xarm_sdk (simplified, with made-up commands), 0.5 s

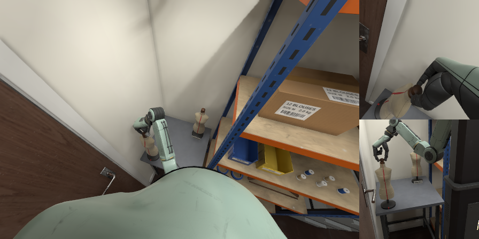R 405 401 386, 0 0 -100, -1 100 0, 15, tips 19 32 149, 20 80 151, 8 53 84, -13 51 75. Base. Head 21 52. Camera 100 27 1085, 57 22 -79, 36 -93 0
arm.set_servo_cartesian([405.0, 400.6, 385.8, -179.9, 0.0, -179.4])
arm.set_gripper_position(111)
arm.move_thumb(19.2, 32.4, 149.5)
arm.move_index(20.1, 79.8, 151.0)
arm.move_middle(8.2, 53.5, 84.2)
arm.move_ring(-13.3, 50.6, 75.0)
base.move(0.0, 0.0, 0.0)
head.move(21.0, 52.5)

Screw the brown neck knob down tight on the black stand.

arm.set_servo_cartesian([404.7, 400.3, 386.2, -179.9, 0.1, -179.5])
arm.set_gripper_position(76)
arm.move_thumb(0.6, 37.1, 149.1)
arm.move_index(39.6, 75.6, 150.6)
arm.move_middle(8.2, 53.4, 83.8)
arm.move_ring(-13.3, 50.6, 74.7)
